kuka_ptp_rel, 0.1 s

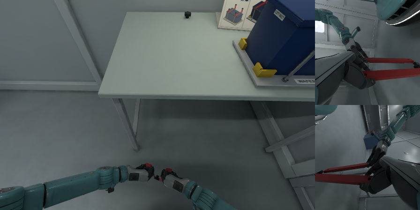R joints 16 24 -51 81 9 7 -40, 403 -53 319, 61 13 -78, 13 96 26, 12, tips 15 29 124, 15 66 125, 6 45 62. L joints 44 31 -83 74 -8 16 -15, 425 44 320, 55 -37 -75, 33 92 -21, 12, tips 14 -27 124, 15 -65 125, 6 -45 62. Torso joints 24. Base. Head 0 55. Camera 289 0 1055, 57 0 -82, 0 -100 0

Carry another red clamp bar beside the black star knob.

R: PTP_REL {A1 -0.57, A2 0.49, A3 0.44, A4 1.90, A5 -0.05, A6 -1.21, A7 -0.06}
R: GRIP(0.0)
L: PTP_REL {A1 0.45, A2 0.90, A3 -0.36, A4 1.92, A5 0.01, A6 -1.05, A7 0.49}
L: GRIP(0.0)
